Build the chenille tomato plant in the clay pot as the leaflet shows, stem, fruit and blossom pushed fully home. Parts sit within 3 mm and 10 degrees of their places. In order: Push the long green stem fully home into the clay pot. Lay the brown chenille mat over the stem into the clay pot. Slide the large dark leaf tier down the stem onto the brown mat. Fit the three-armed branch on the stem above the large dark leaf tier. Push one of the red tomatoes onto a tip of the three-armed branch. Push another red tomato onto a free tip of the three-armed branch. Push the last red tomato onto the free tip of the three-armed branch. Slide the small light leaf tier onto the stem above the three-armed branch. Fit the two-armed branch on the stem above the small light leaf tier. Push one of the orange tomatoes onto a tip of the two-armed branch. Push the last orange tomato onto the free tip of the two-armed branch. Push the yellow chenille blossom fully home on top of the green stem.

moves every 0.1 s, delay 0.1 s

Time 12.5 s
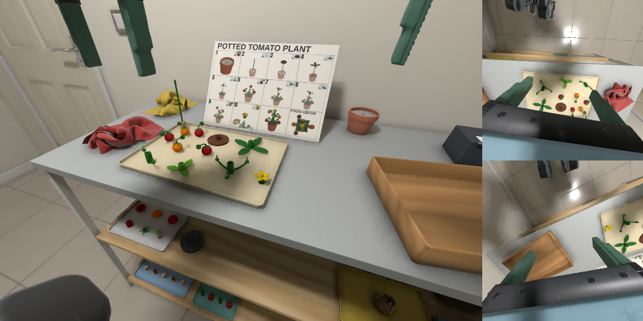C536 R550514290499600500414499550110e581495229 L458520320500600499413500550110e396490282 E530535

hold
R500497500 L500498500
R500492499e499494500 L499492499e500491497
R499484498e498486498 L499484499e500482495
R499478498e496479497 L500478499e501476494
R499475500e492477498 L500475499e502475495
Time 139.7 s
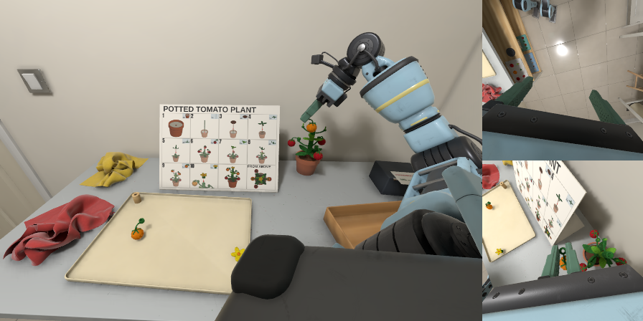C532 R550559394450584520538501592013e605560328 L397522185500600500450500413110e440491126 E440532

R545507531
R541510528
R534513523
R521515515
R509514507
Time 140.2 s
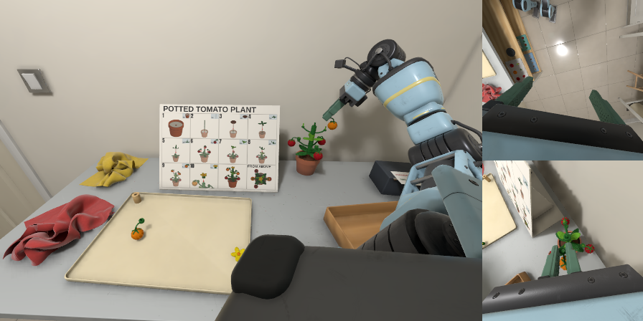C532 R571564408450584520539501592013e603557330 L397522185500600500450500413110e440491126 E440532

R502508502
R500502501500501500500
hold
hold
R500505500
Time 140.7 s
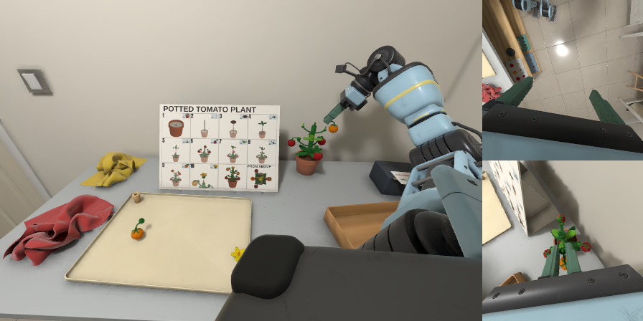C532 R572567409450584521540500592013e604557330 L397522185500600500450500413110e440491126 E440532

R500510500
R500512500
R500511500
R500510500
R500509500
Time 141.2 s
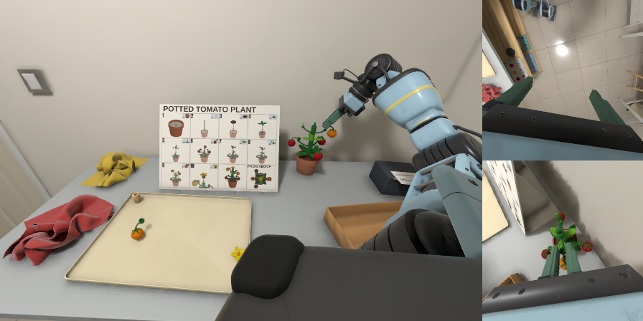C532 R572572409450584521540500592013e605558328 L397522185500600500450500413110e440491126 E440532

R500508499
R501508500
hold
R500506501
hold
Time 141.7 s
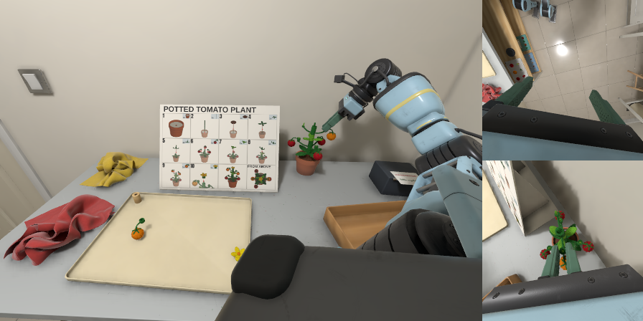C532 R573573410449583522540500592013e606559327 L397522185500600500450500413110e440491126 E440532

hold
R499501501
R499496501
R499495501
hold
